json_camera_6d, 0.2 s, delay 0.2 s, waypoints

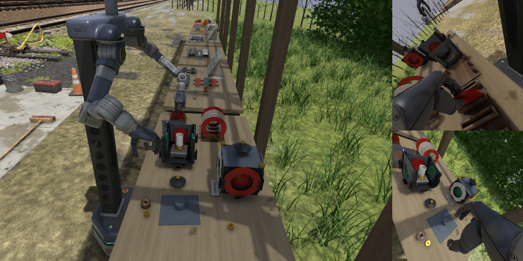R -189 83 945, -5 87 48, 88 -19 43, 58, tips 15 10 124, 24 83 125, 6 83 125, -10 40 66, -21 39 59. L -131 -138 1777, -4 89 45, 3 -45 89, 6, tips 15 -34 125, 24 -55 126, 6 -55 125, -10 -40 66, -22 -40 59. Base. Camera 841, 5 -87 -48
{"right": {"position": [-0.189, 0.083, 0.945], "rotation": [-0.472, -0.446, 0.760, 0.880, -0.193, 0.434], "gripper": 0.058, "thumb": [0.015, 0.010, 0.124], "index": [0.024, 0.083, 0.125], "middle": [0.006, 0.083, 0.125], "ring": [-0.010, 0.040, 0.066], "little": [-0.021, 0.039, 0.059]}, "left": {"position": [-0.131, -0.138, 1.777], "rotation": [-0.999, -0.052, 0.003, 0.026, -0.451, 0.892], "gripper": 0.006, "thumb": [0.015, -0.034, 0.125], "index": [0.024, -0.055, 0.126], "middle": [0.006, -0.055, 0.125], "ring": [-0.010, -0.040, 0.066], "little": [-0.022, -0.040, 0.059]}, "base": [0.000, 0.000, 0.000]}

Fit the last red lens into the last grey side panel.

{"right": {"position": [-0.189, 0.083, 0.944], "rotation": [-0.472, -0.441, 0.763, 0.880, -0.190, 0.435], "gripper": 0.057, "thumb": [0.015, 0.010, 0.124], "index": [0.024, 0.083, 0.125], "middle": [0.006, 0.083, 0.125], "ring": [-0.010, 0.040, 0.065], "little": [-0.021, 0.039, 0.059]}, "left": {"position": [-0.130, -0.141, 1.776], "rotation": [-0.999, -0.052, 0.003, 0.026, -0.451, 0.892], "gripper": 0.000, "thumb": [0.025, -0.090, 0.082], "index": [0.016, -0.024, 0.107], "middle": [0.004, -0.028, 0.106], "ring": [-0.010, -0.040, 0.063], "little": [-0.021, -0.040, 0.058]}, "base": [0.000, 0.000, 0.000]}
